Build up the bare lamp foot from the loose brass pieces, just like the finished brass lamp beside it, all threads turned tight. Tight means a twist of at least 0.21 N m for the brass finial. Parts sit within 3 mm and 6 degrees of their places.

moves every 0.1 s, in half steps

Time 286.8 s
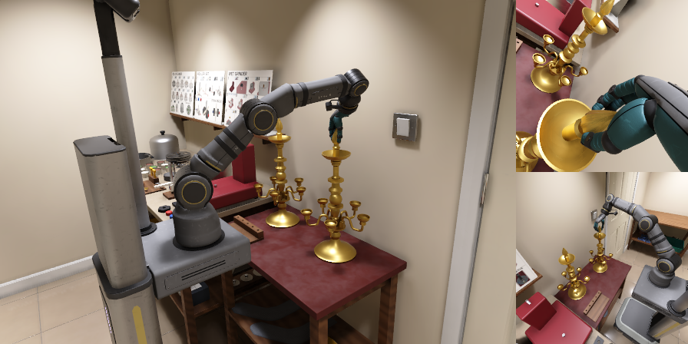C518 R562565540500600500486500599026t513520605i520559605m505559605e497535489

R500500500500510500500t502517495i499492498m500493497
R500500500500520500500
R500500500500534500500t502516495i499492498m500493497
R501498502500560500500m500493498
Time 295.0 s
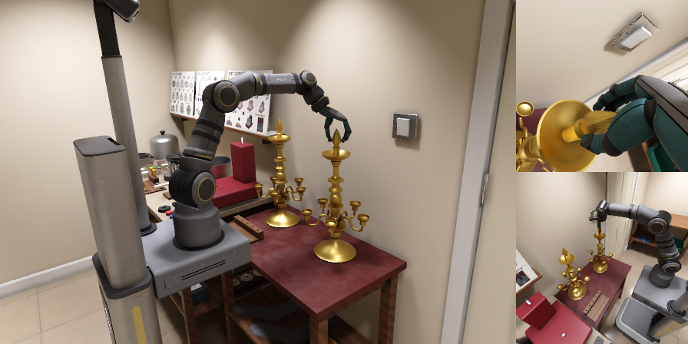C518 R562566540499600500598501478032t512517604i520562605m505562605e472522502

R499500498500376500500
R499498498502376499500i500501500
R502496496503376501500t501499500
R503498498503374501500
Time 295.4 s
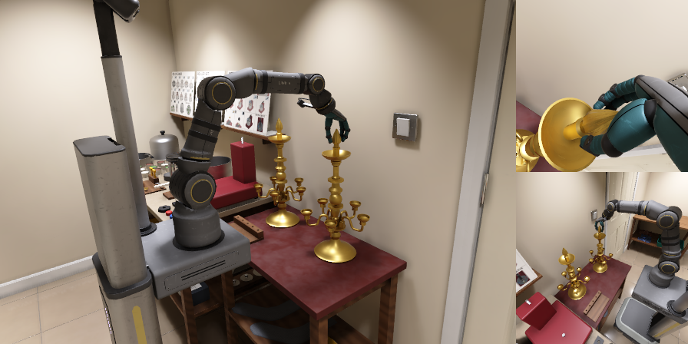C518 R562566539499600499585501552034t512516604i520563605m505563605e470518490

R504498500503374501500
R503500501503374501500
R503498501503378501500
R503498501503386501500
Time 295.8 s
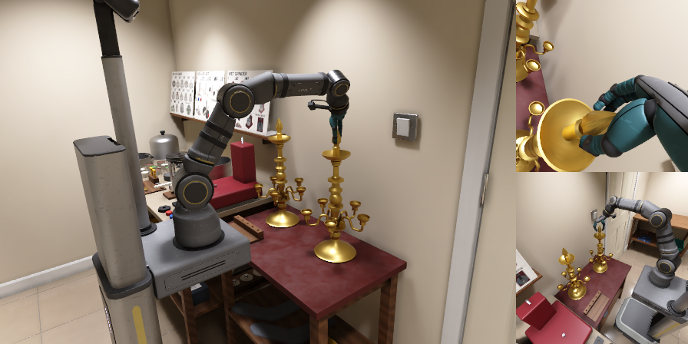C518 R562566540500600499526501597034t513516604i520563605m505563605e483523488

R502500499504406502500
R501500497502430503500
R501500497501460502500
R501500497
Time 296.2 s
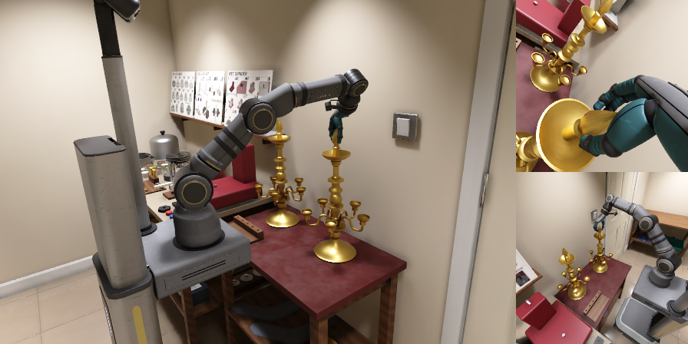C518 R562566540500600500486500599034t513516604i520563605m505563605e497535490

hold
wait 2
Rt500503500i500498500m500497500
Rt500508500i500492500m500492500
Rt500504500i500496500m500497500
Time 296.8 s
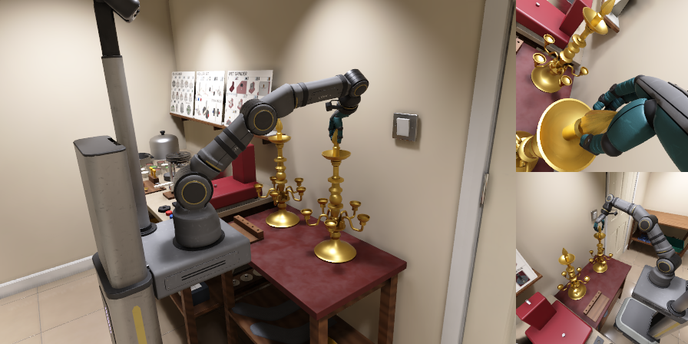C518 R562566539500600500485500599029t513518604i520560605m505560605e497536490

R500500500500502500500t500505499m500498499
R500500500500504500500t501510497i499497499m500496498
R500500500500510500500t501516496i499494499m500493498
R500500500500520500500t501514496
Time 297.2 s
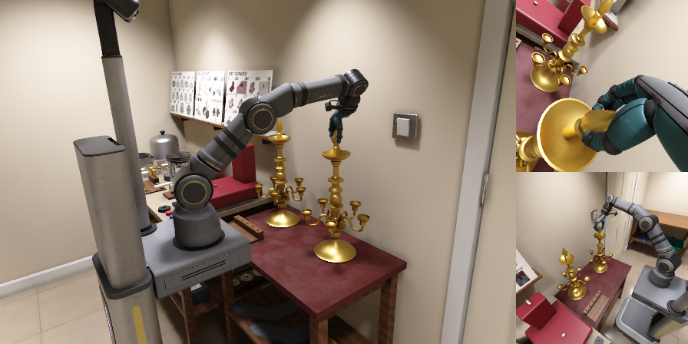C518 R562566539500600500488500599024t513522604i520558605m506558605e496535489

R500498500500534500500t501515496i499493498m499493498
R500500500500562500500t502515496
R500500500500588500500
R500500500500610500500i499494499m500494498
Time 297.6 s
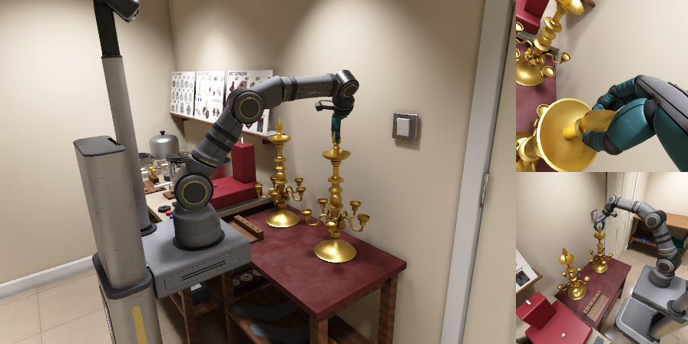C518 R562566539500600500522500598023t512522604i520557605m505557605e486526488

R500500500500618500500
R500500500500624500500
R500500500499624498500
R501500502499624498500
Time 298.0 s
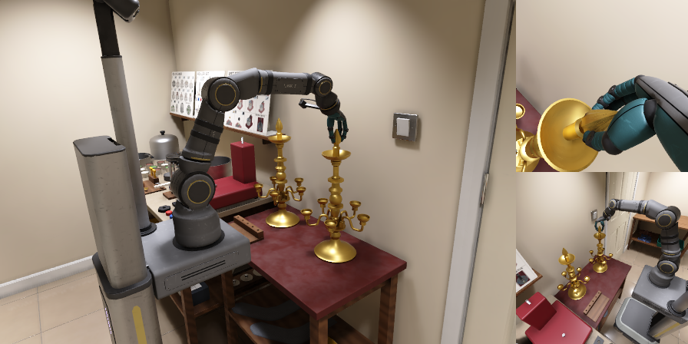C518 R562566539499600500582501557023t512522604i520558605m505557605e472518489

R501500502499624498500
R503500501499626498500
R503500501499626498500
R503498501497622499500e529548590
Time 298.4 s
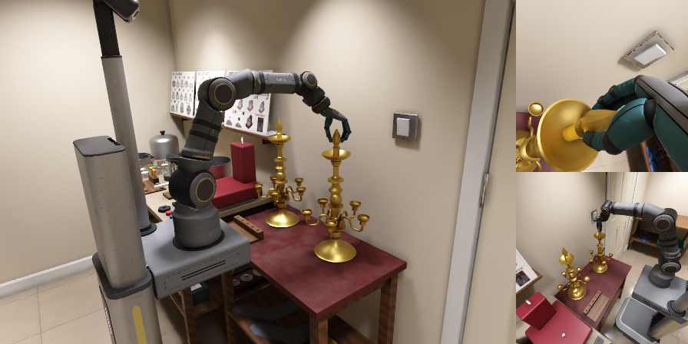C518 R562566539499600501599501483023t512522604i520558605m505557605e470520498

R503500501497614499500
R503500501497594499500
R502500499497570499500
R502500499497540499500
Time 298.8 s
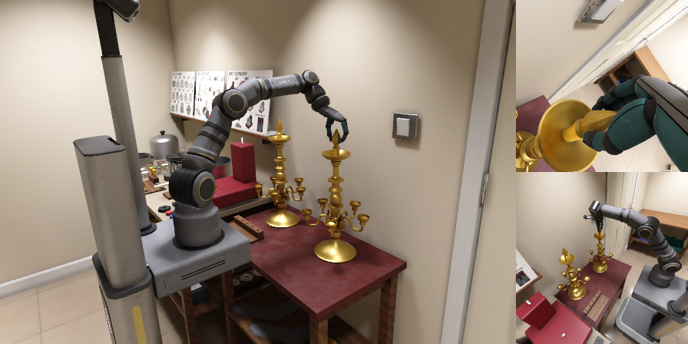C518 R562566540500600501571500430023t511522604i520557605m505557605e478531511

R502500499498518501500
hold
hold
hold
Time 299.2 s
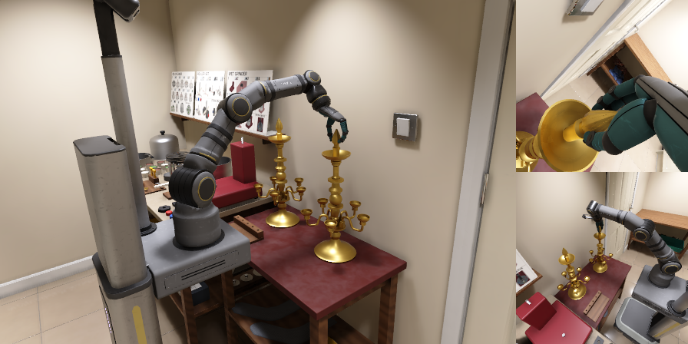C518 R562566540500600500566500425023t511522604i520557605m505557605e480533513

R501500497500498500500t502507498i499497499m500497499
R502500499500494500500t500499500i500499500m500499500
R502498499500480500500i500501500m500501500
R502498499500464500500t500499500i500502500m500502500
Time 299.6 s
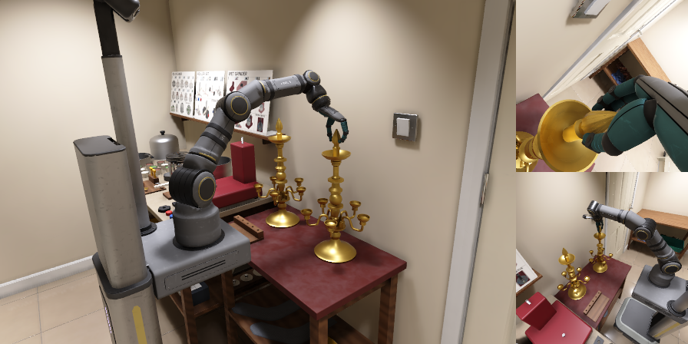C518 R562566540500600500571500430026t511520604i520558605m505558605e479532512

R501498497500434500500t500499500i500503500m500503500
R501500497500408500500t500498500i500503500m500503500
R501500497500388500500t500497500m500503500
R499498498500380500500
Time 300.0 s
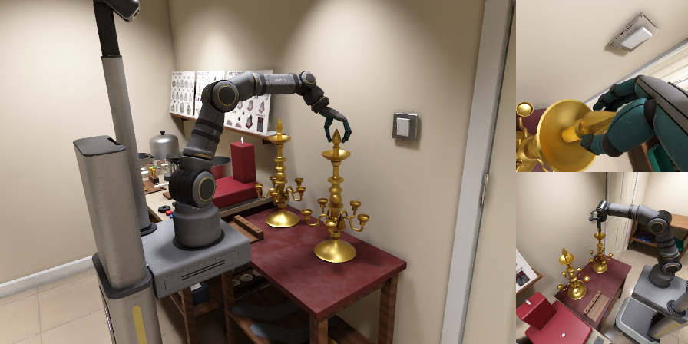C518 R562566540500600500598500479032t512517604i520561605m505562605e471522502

R500498500500376500500i500501500
R502498499503374501500i500501500
R503498498503374501500t501499500i500501500m500501500
R503498498503374501500i500501500
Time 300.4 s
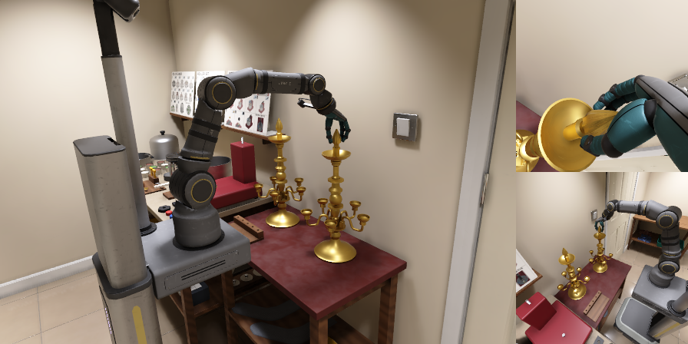C518 R562566540499600499585501553034t512516604i520562605m505563605e470518491

R503498498502374499500
R503498501503374501500
R503498501503378501500
R503498501504384502500
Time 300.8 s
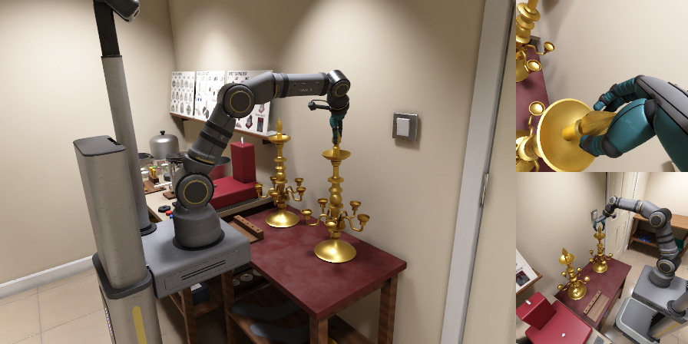C518 R562566540500600499533501594035t512516604i520563605m505563605e483523488

R502500499504404502500
R501500497503428501500
R501500497501460502500
R499500498
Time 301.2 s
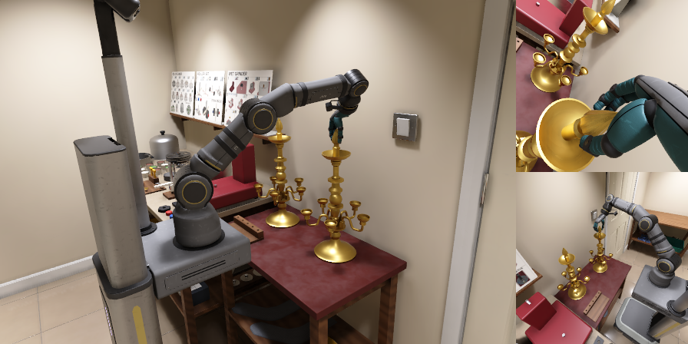C518 R562566540500600500484500599035t512516604i520563605m505563605e497535490

hold
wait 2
Rt500502500i500498500m500498500
Rt500508500i500492500m500492500
Rt500504500i500496500m500496500
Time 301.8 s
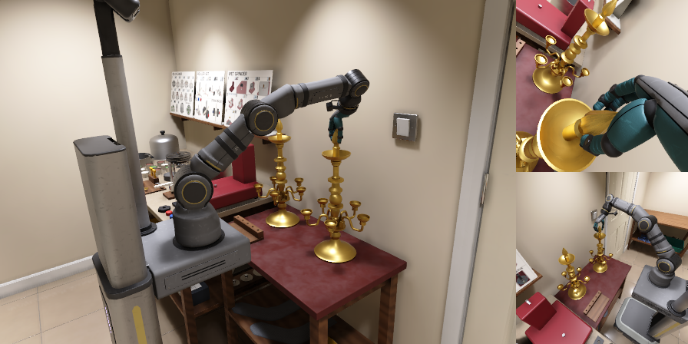C518 R562566540500600500484500599030t513518604i520560605m505561605e498536490

R500500500500502500500t501505500
R500500500500504500500t501510498i499497499m500497499
R500500500500510500500t501516496i499494498m500494498
R500498500500520500500
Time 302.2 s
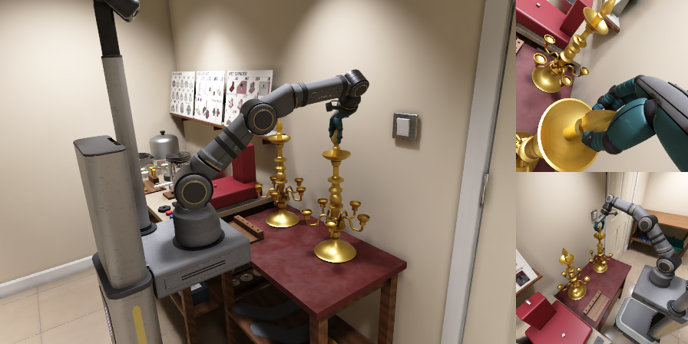C518 R562566539500600500486500599024t512522604i520558605m505558605e497535490

R500498500500534500500t502515496i499492499m500493498
R500498500500562500500
R500498500499590498500
R500500500499612498500i499493498
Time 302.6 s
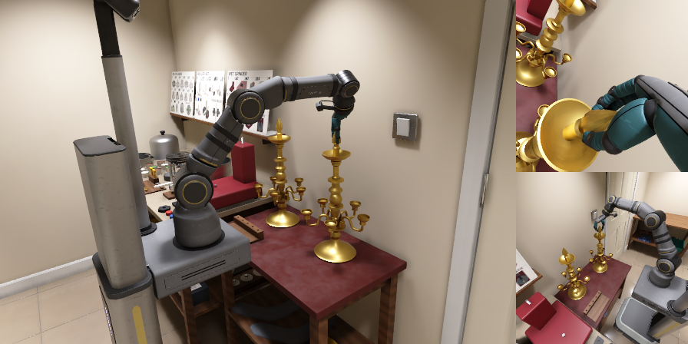C518 R562566540499600500520500598023t512521604i520557605m505557605e487526488

R500500500499620498500
R500500500500624500500
R500500500500626500500
R500500500499626498500
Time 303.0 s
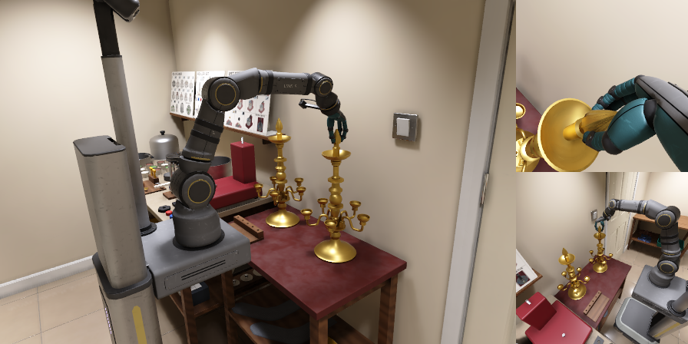C518 R562566539499600500582501557023t512522604i520557605m505557605e472518489

R502500499499626498500
R502500499499626498500
R502498499499628498500
R502498499496624498500
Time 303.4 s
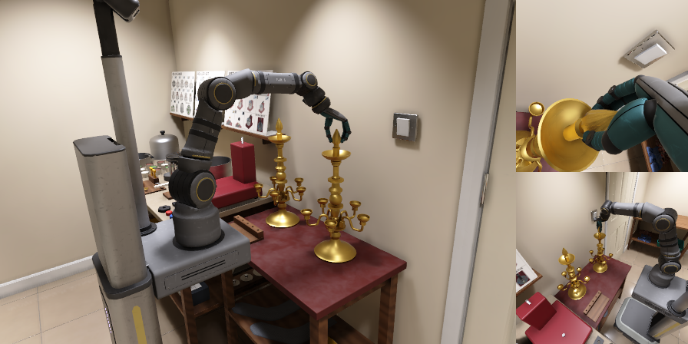C518 R562566539499600501599501483023t512522604i520558605m505557605e470520498

R502498499496616498500
R502498499497596499500
R502500499497572499500
R502500499498542501500
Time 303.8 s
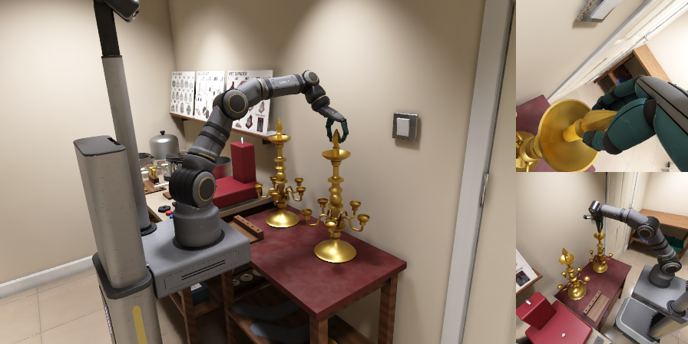C518 R562566540500600500570500429023t512522604i520557605m505557605e478531511

hold
hold
hold
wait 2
R502500496
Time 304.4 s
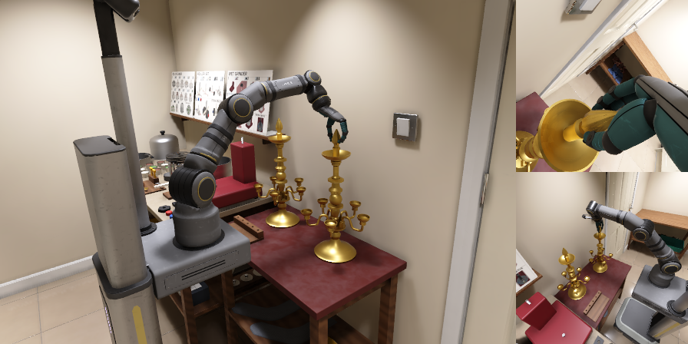C518 R562566540500600500565500424023t511522604i520557605m505557605e480534513

hold
R503500494
hold
Rt504515496
hold
R502498496
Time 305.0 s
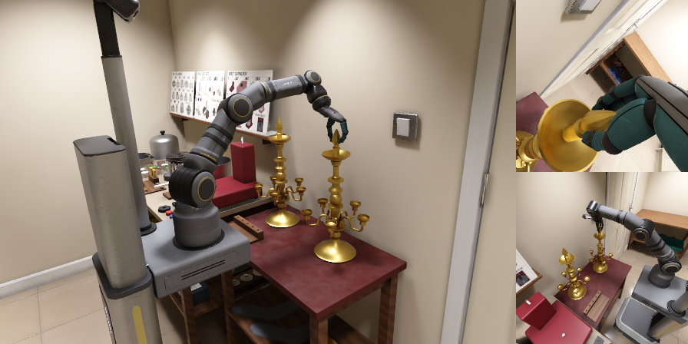C518 R562566540500600500565500424023t512521604i520557605m505557605e480534513

Rt502508498i500497499m500497499
R502500496500498500500t499500500i500499500m500501500
R502500496500488500500t500499500i500501500
R502500496500474500500t500499500i500502500m500502500
R501498497500450500500t500499500i500503500m500503500
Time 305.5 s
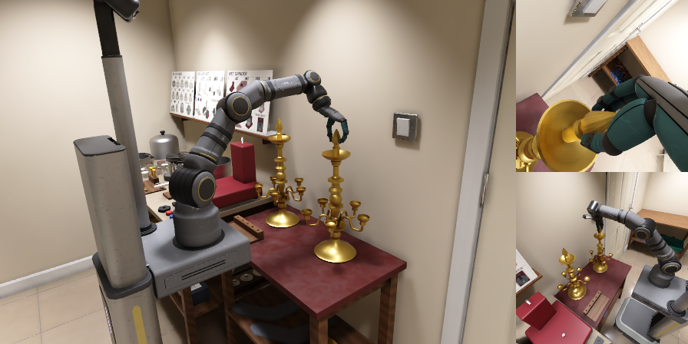C518 R562566539500600500570500428027t512518604i520558605m505558605e479532512

R501498497500422500500t500499500i500504500m500503500
R501498497500400500500t499498500m500504500
R501498497500386500500t499498499
R502498499502378499500
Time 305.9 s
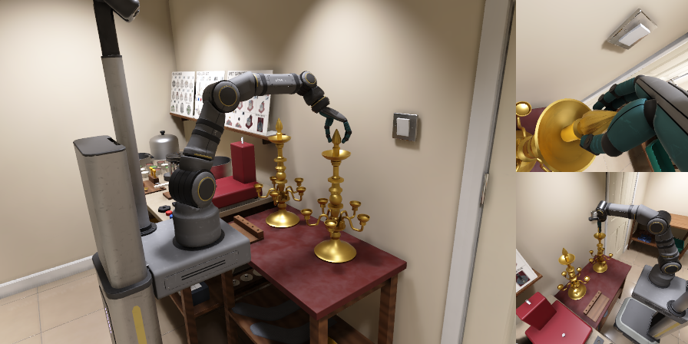C518 R562566539499600499597500475033t512516604i520562605m505562605e471521500

R500498500502376499500t500499500i500501500
R502498499502376499500
R502498499502376499500
R504498500503376501500t501500500
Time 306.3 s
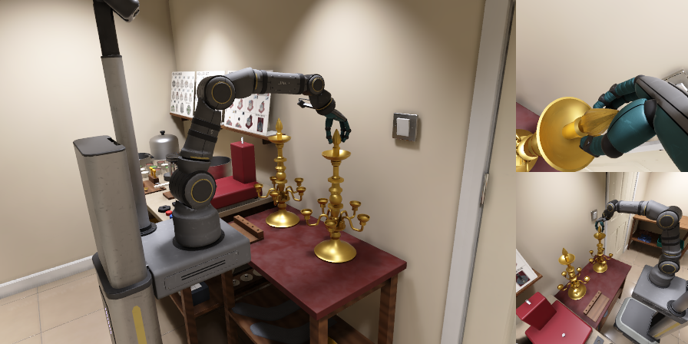C518 R562566539500600499587501549035t512515604i520562605m505563605e471518490

R504498500503376501500
R503498501503378501500
R503498501503382501500
R502498499503396501500i500501500
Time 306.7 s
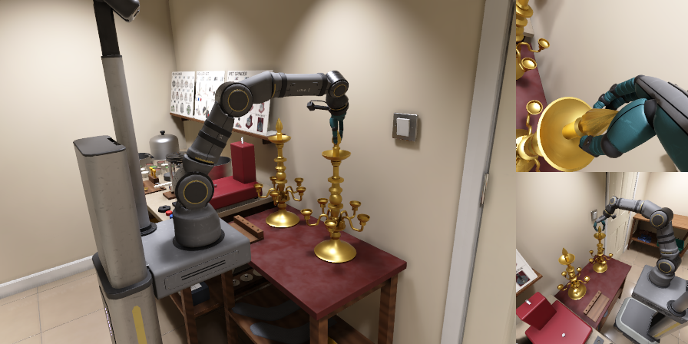C518 R562566539501600499530501595035t513515604i520562605m505563605e484524488

R502500499502418503500
R501500497501446502500
R499502498501472502500
hold
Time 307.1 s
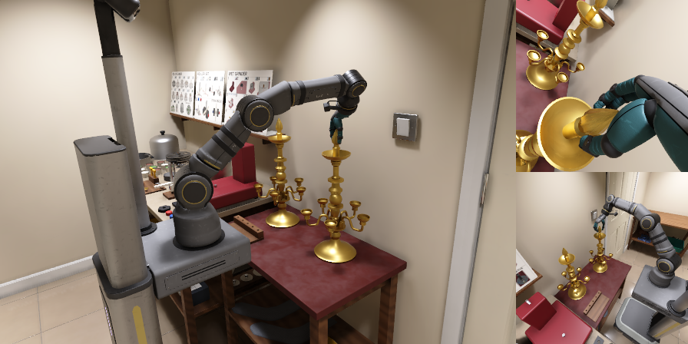C518 R563566539500600500490500600035t513515604i520563605m505563605e495533489

R500500500
hold
hold
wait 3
R498498501
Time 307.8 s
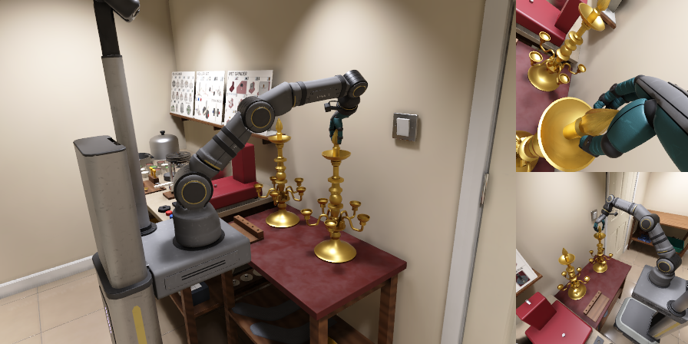C518 R563566539500600500490500599035t513515604i520563605m505563605e496534489

hold
hold
hold
hold
Rt500505500i500495500m500495500
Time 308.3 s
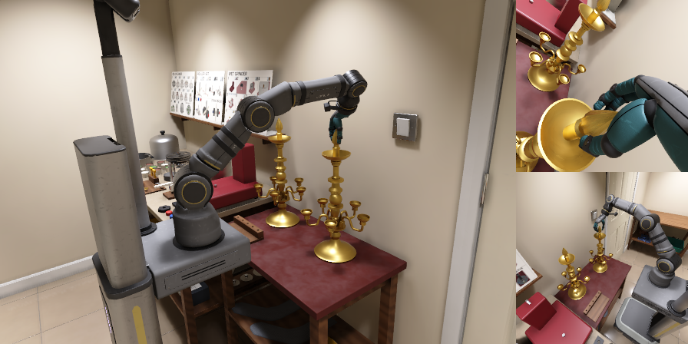C518 R562566539500600500490500599035t513515604i520563605m505563605e495533489

R502500499500502500500t500511500i500489500m500489500
Rt500504500i500499500m500499500
R502500499500504500500t501514497i499495499m500495498
R502500499500506500500t503525491i498489497m500489495
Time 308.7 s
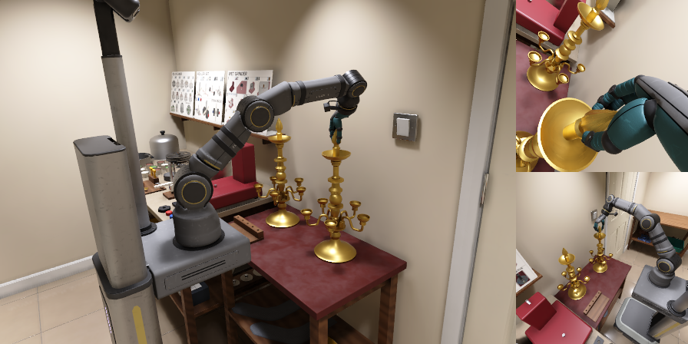C518 R562566539500600500491500600023t513522604i520559605m505558605e495533489

R500500500500510500500t504531487i498484495m499485494
R500500500500520500500t503529487
R500500500500536500500t504531486i498482494m499484493
R501500502500566500500
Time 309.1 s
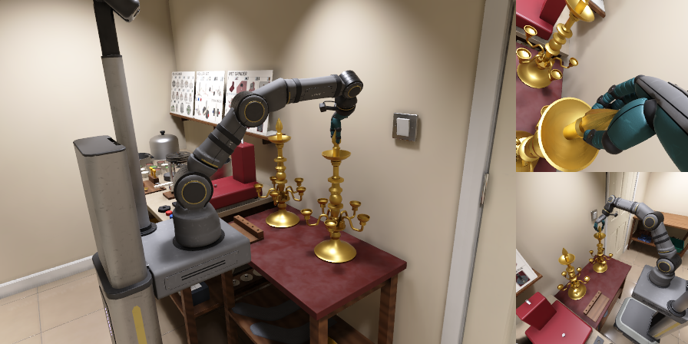C518 R562566539500600500507500600021t512524604i521557605m504557604e492530488

R501500502500596500500
R500500500500618500500m501485494
R500500500500628500500
R500500500499630498500
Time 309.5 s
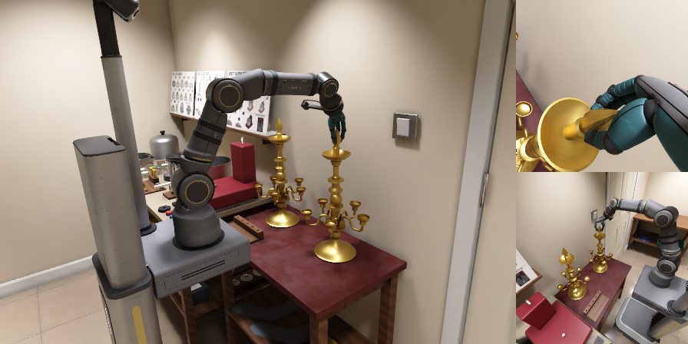C518 R562566539499600500571501571021t510523604i522556605m506557605e476520488

R501500502499630498500
R503500501499626498500
R503500501499620498500
R503500498499602498500t511531486i496485495m498483493
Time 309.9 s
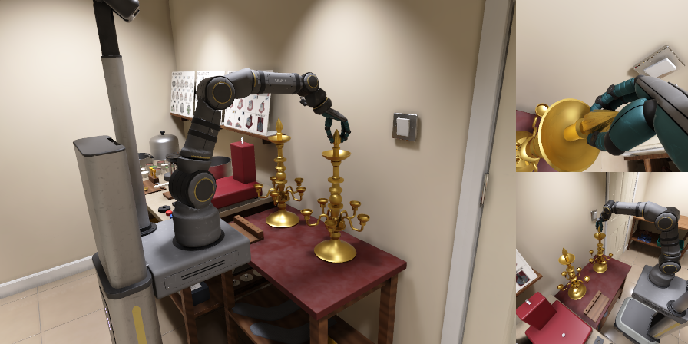C518 R562566540499600500600501502020t506524603i522555605m507557605e469519494

R503498498499578498500
R502498496499546498500t514532486
hold
hold
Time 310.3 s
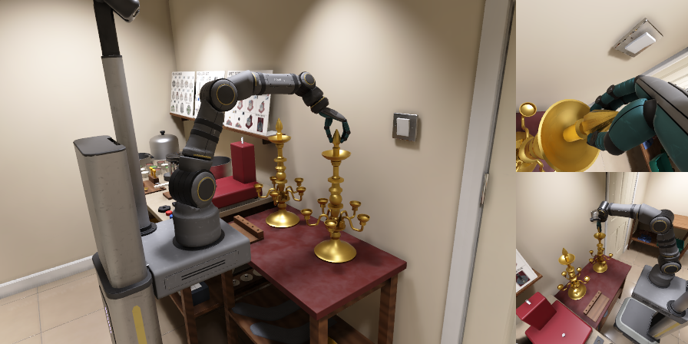C518 R562566540501600500597499476020t507523604i522555605m506557605e470521500

Rt515532485
hold
R502500496500504500500
R503500498501514502500t514533484i496484494
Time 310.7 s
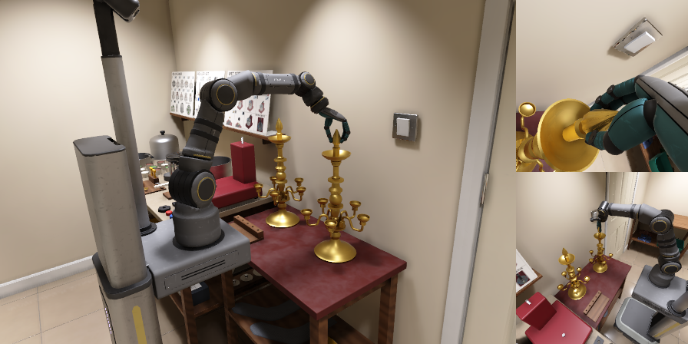C518 R562566540501600500597499475020t509523604i522556605m506557605e470521500

R503500498501526502500
R503500498500536500500
R503500498500536500500e510522533
R502500499500526500500
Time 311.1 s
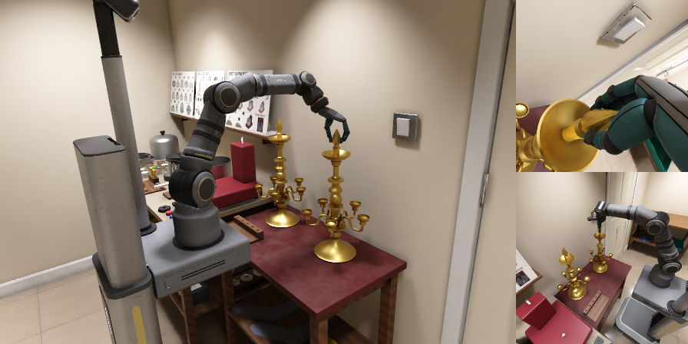C518 R562566539500600500590500457021t511523604i522556605m506556605e472523504

hold
Rt514533484
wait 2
Rt508518494i497491497m499492497
Rt499500500i500499500m500499500
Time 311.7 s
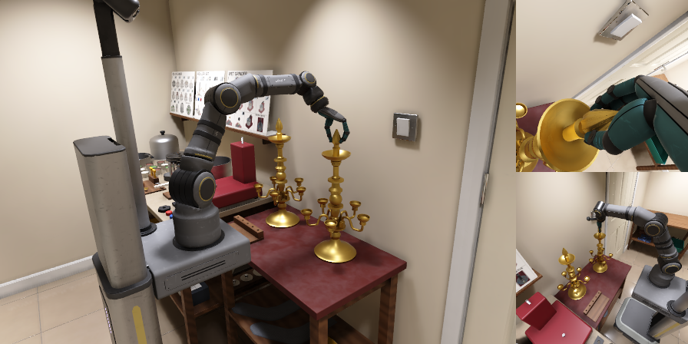C518 R562566540500600500589500454021t510523604i522556605m506557605e472525505

Rt500499500i500501500m500501500
Rt501499500i500502500m500501500
R502500499t502499500i500502500m500502500
Rt501498500i500503500m500503500
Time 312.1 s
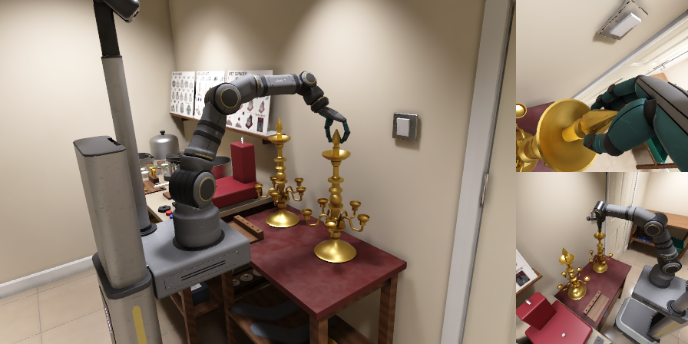C518 R562566539500600500589500454027t509519604i522558605m506559605e472525505

Rt502493500i499507500m500507500
Rt503493500i499505500m500505500
Rt503496500i498503500m500502500
Rt502500500
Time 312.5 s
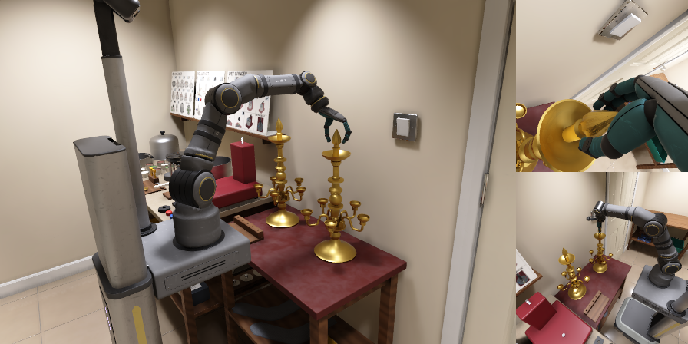C518 R562566540500600500589500454037t513514604i520564605m506564605e473525505

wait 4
R501500497
hold
hold
hold
R502484499500492500500t500494500i500506500m500506500
R501466497500482500500t500489500i500511500m500512500
R500442496500470500500t500484500i500516500m500516500
